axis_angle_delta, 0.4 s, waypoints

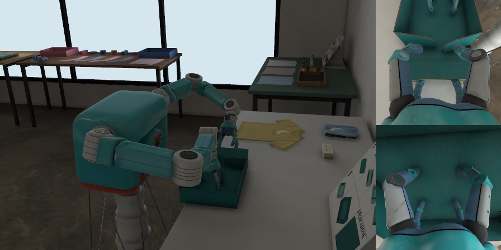R 364 0 15, 0 0 -100, 73 69 0, 92, tips 0 -53 123, 53 0 123, 0 53 123, -53 0 123. L 376 267 67, 1 -79 -62, -69 -45 56, 80, tips 0 46 123, 46 0 124, 0 -47 123, -47 0 123. Base. Camera 689 -1294 781, -28 89 -35, 96 28 -4

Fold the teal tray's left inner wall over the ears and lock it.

right position: 0.0 0.0 -1.0; rotation: -0.91 0.37 0.17 0.4; gripper: 9.1; thumb: 0.0 0.0 0.0; index: 0.7 0.0 0.0; middle: 0.0 -0.1 0.0; ring: -0.2 0.0 0.1
left position: 0.0 -0.3 1.0; rotation: 0.99 0.12 0.03 0.5; gripper: 7.9; index: 0.0 0.0 0.0; middle: 0.0 0.0 0.0; ring: 0.1 0.0 -0.1
base: 0.0 0.0 0.0
